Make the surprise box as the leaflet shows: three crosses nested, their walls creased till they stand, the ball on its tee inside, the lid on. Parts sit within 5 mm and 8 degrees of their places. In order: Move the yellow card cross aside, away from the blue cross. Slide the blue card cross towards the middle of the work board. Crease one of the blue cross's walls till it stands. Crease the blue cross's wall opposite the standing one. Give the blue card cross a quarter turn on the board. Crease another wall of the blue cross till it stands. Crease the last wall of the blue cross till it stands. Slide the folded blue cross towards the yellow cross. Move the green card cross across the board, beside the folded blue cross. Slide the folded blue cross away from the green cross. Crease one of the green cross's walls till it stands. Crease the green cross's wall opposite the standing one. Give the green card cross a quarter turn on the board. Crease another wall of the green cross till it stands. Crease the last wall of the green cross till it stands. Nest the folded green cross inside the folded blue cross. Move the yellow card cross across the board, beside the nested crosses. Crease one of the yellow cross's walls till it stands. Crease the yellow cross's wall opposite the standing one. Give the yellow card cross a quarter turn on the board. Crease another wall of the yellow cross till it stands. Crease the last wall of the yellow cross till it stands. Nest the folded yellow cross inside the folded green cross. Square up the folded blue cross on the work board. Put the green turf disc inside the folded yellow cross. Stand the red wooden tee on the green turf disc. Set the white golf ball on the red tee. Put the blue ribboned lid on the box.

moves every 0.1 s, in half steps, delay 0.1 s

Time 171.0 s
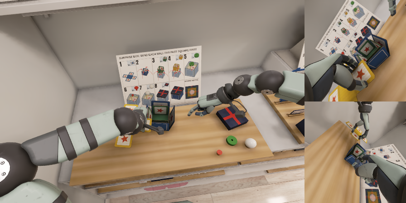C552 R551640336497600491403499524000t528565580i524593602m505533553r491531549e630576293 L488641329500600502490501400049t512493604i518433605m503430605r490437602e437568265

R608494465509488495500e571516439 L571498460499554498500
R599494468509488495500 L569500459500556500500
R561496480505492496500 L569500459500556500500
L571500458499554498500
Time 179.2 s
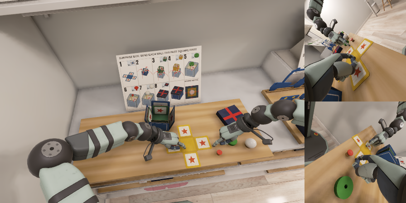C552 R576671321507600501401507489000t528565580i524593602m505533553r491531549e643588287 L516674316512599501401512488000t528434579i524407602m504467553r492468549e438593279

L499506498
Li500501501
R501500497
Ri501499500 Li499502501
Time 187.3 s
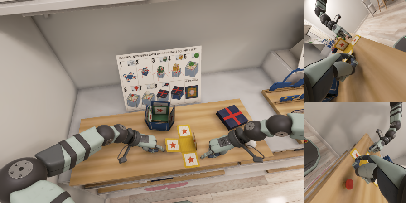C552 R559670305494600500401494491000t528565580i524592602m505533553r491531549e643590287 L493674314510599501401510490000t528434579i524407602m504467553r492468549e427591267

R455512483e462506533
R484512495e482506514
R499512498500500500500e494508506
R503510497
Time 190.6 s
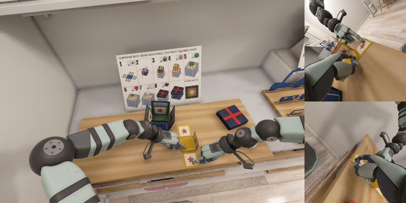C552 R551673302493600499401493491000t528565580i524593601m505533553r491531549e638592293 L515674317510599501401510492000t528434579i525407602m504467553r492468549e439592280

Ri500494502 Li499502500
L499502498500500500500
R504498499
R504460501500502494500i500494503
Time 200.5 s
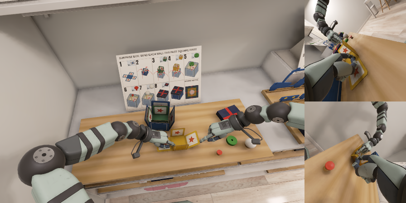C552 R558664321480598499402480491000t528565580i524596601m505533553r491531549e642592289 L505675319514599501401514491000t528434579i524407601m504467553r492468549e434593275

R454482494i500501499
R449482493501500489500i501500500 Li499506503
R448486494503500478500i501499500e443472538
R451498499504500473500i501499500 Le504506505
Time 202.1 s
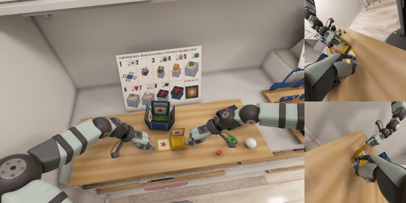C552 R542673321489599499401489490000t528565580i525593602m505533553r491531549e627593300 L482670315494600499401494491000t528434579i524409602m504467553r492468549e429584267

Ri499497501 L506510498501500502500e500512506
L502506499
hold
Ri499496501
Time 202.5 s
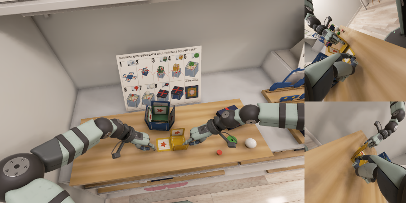C552 R542673321489599499401489490000t528565580i524594601m505533553r491531549e627593300 L482672315493600499401493491000t528434579i524408602m504467553r492468549e429585267

Li500501501
L504502499
R501506497 L510506499500498494500
R499508498i500496502 L516512497502498487500
Ri500495502 L514512498501498489500
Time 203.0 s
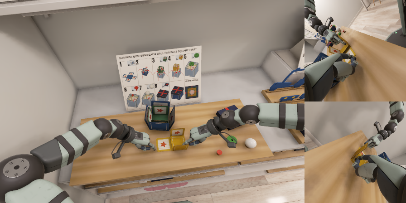C552 R542673321488599499401488490000t528565580i524593601m505533553r491531549e627594300 L484673315499600500401499490000t528434579i524411603m504467553r492468549e428587266

hold
R502510499 L504504499
Ri500497501 L504498499i500496499
L504492499501500502500
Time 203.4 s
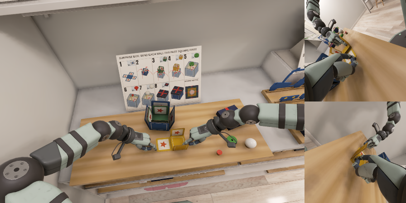C552 R542673321487599499401487490000t528565580i525592602m505533553r491531549e627594300 L485673315501600500401501489000t528434579i524411603m504467553r492468549e428588266

L504488499502500499500
Ri499496502 L504484499501500497500i500494497
Ri498496502 L504480499502500493500i500493497
L506480500502500487500
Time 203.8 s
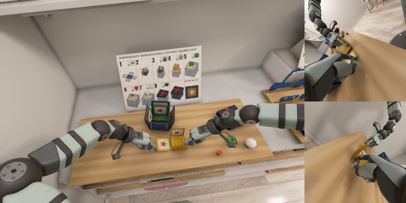C552 R542673321487599499401487490000t528565580i525593602m505533553r491531549e628594300 L485670315504600500401504489000t528434579i524411603m504467553r492468549e427587265

L508484499502500480500i500493497
L513484500502500480500
L513484502503500482500i501492497
L502484499502500493500i501493497
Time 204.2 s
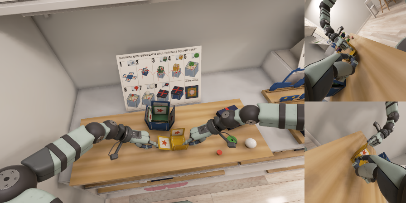C552 R542673321487599499401487490000t528565580i524593602m505533553r491531549e628594300 L487667316517599502402517489000t528434579i524407601m504467553r492468549e424590262

L487488498501500504500i501495498
Ri499496501 L480502496499500509500
L480514496499500509500i500502501
L487512498i500505502
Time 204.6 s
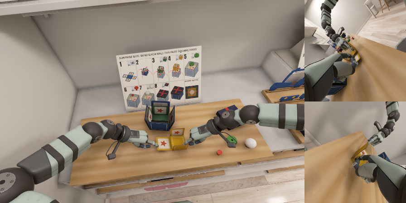C552 R542673321487599499401487490000t528565580i524594601m505533553r491531549e627594300 L484667315513599501401513489000t528434579i524402600m504467553r492468549e424588261

Ri499494502
hold
hold
R504494499i499493502 L496518499501500502500
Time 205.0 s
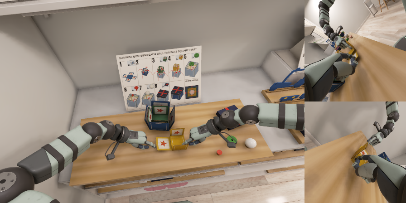C552 R542673321488599499401488490000t528565580i524594601m505533553r491531549e627594300 L483668315512599501401512489000t528434579i524407601m504467553r492468549e424589261

R507482502 L492534501499502504500
R513476502i500495502 L496530499
R521474500501500497500i500497501 L501518497
R531470492500502487500i501503499 L503508497
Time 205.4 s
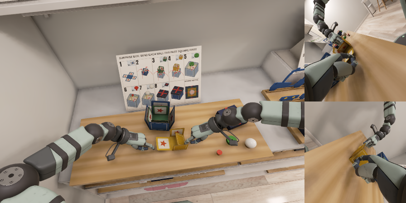C552 R544670322489599499401489491000t528565580i523587603m505533553r491531549e628592299 L482673316510599501401510490000t528434579i524407602m504467553r492468549e425590263

R535464484496508480500i501505498
R526464470491516486500
R513470456485520494500
R501474451482524497500
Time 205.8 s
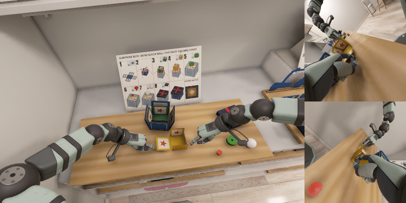C552 R550662315499600493400499501000t528565580i524591602m505533553r491531549e633584294 L482674315510599501401510490000t528434579i524407602m504467553r492468549e425590263

R489476453483524499500i500501500e512500492
R463484464484522501500
R435492475486520502500
R419498482488518502500
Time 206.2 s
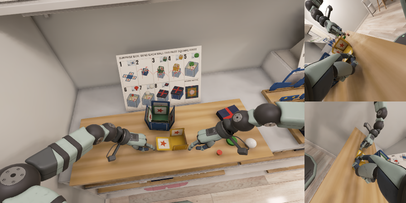C552 R543659307497598481402500518000t528565580i524593602m505533553r491531549e630584296 L482674315510599501401510490000t528434579i524407602m504467553r492468549e425590263

R420500486490514503500
R451510493494508502500
R486518496
R503520497
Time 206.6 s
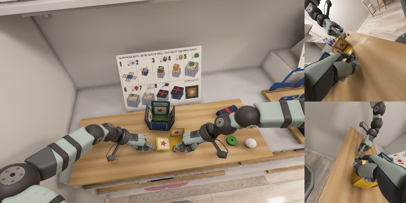C552 R531661306495597477403501525000t528565580i524593602m505533553r491531549e621585301 L482674315510599501401510490000t528434579i524407602m504467553r492468549e425590263

R506516498
R504510499
Rr500501500
hold
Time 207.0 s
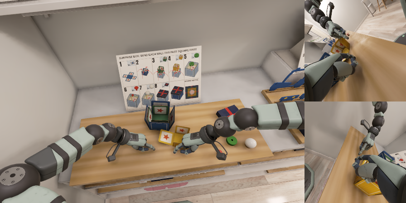C552 R531663305495597477403500524000t528565580i524593602m505533553r491531549e621586302 L482674315510599501401510490000t528434579i524407602m504467553r492468549e425591263

hold
Rm500501501
hold
hold
R501498497r501500501
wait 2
R501504497r500499500
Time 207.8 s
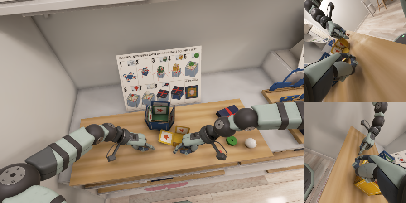C552 R532663305495597477403500524000t528565580i524593602m505534554r492532550e621586302 L482674315510599501401510490000t528434579i524407602m504467553r492468549e425590263

R500508500m499500499
hold
R502504499
Rm500499500
Rr499500500
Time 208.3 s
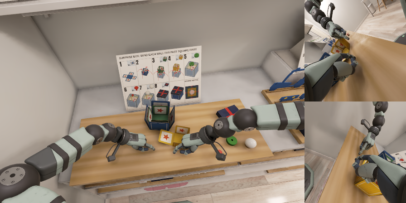C552 R531664305494597477403500524000t528565580i524593602m504533554r492531549e621587302 L482674315510599501401510490000t528434579i524407602m504467553r492468549e425591263

hold
R502504499m501500500
R502508499
Rr500501501
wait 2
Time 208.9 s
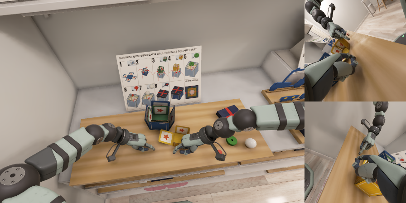C552 R531664306494597478403500524000t528565580i524593602m505533553r491531549e621587302 L482674315510599501401510490000t528434579i524407602m504467553r492468549e425591263

L505490515500510500500
L510482530500520500500
R504504499 L512480538500522500500
Rm500501501 L513482540500524500500
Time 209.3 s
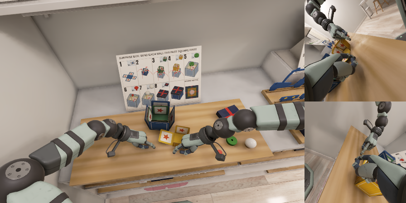C552 R531664306494597478403500524000t528565580i524593602m505533553r491532549e621587302 L483672320510599500401510500000t528434579i524407602m504467553r492468549e430589270

L514494544500528500500
L514508544500528500500
Rr501500501 L509510529500518500500
L505504509
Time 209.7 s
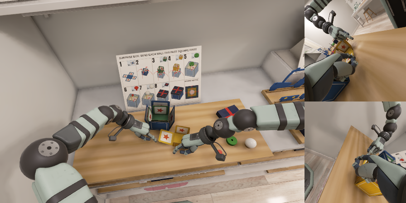C552 R531664306494597478403500524000t528565580i524593602m505534554r491532549e621587302 L485671329510599498402511519000t528434579i524407602m504467553r492468549e441589280

L508500498501500496500
Rr500499501 L517498493499500492500
L523480493498500488500
Rm500500499 L527462493495500485500i500499500
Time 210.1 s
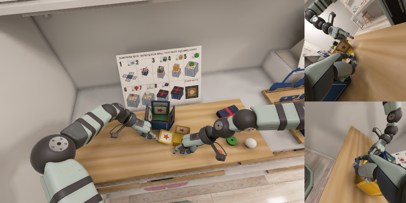C552 R531664305494597478403500524000t528565580i524593602m505534554r492532549e621587302 L488671329514599497403515520000t528434579i524410603m504467553r492468549e440590280

L535460491
L539470490i500497499
L541476491i500498499
L543482490e503498503
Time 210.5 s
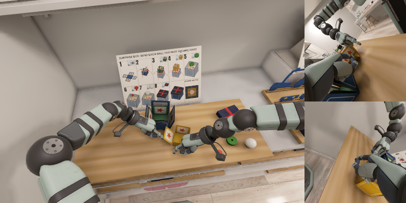C552 R531665305494597478403500524000t528565580i524593602m504534553r492531550e621587302 L495664328520598495404521520000t528434579i524408602m504467553r492468549e440588279

Rm500499500r499501500 L545484490503500510500e513490508
L545486490505500522500
Rm500499501 L544496492507500527500
L537512496506500525500
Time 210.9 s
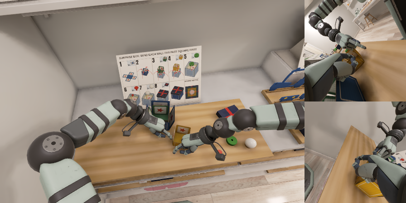C552 R531665306494597477403500524000t528565580i524593602m504533553r491532549e621587302 L503661326512599497403513520000t528434579i524407602m504467553r492468549e442585281

L524528496503500516500
Rm500501500 L512538498
L501538497498500494500
L496532499498500488500
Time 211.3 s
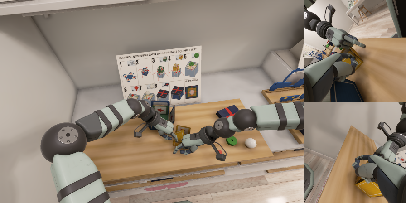C552 R531665306494597477403500524000t528565580i524593602m504534554r491532549e621587302 L509667326501600500402501520000t528434579i524407601m504467553r492468549e449585285

Rm501500500r501500500 L492526501498500486500
L492522501498500488500
L496516499499500492500i500501501
Rr500499500 L497510499
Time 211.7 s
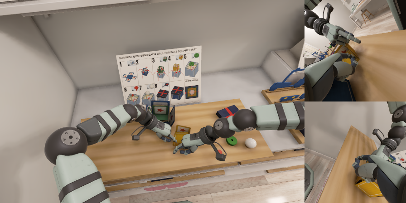C552 R531665306494597477403500524000t528565580i524593602m505534554r492532549e621587302 L508672326509600498403510520000t528434579i524406601m504467553r492468549e447590285

Li500502501
Li500503501
hold
hold
R499484498498516501500m499500500e507500496 Li501503501
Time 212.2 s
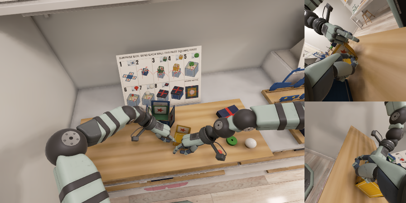C552 R531665306494597477403500524000t528565580i524593602m505534554r492531549e621587302 L507674326511599498403511520000t528434579i524406602m504467553r492468549e446592285

R497464497498530501500e510488491
R496452499502534499500 Li500504501
R501452502504530499500
R517462513510514497500
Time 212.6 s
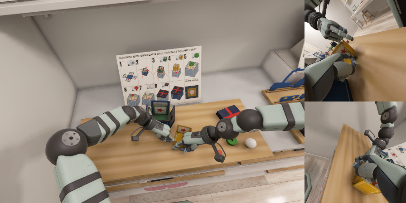C552 R531657306490597479410500543000t528565580i524593602m504534554r492531549e622582300 L507674326511599498403511520000t528434579i525408602m504467553r492468549e446592285

R536476528517496494500r500501500
R545492534520482491500
R544502532518474492500
R544504532518472492500
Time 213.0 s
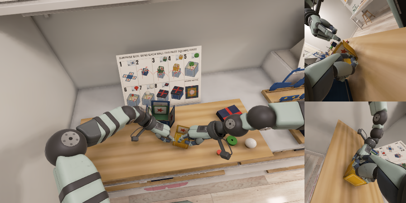C552 R538653312495599491408499539000t528565580i524593602m504534554r492532549e628579296 L507674326511599498403511520000t528434579i525409602m504467553r492468549e446592285

R541506529517474493500 Li499502501
R526520517511484494500
R511530503503494497500
R510524497 Li499501501
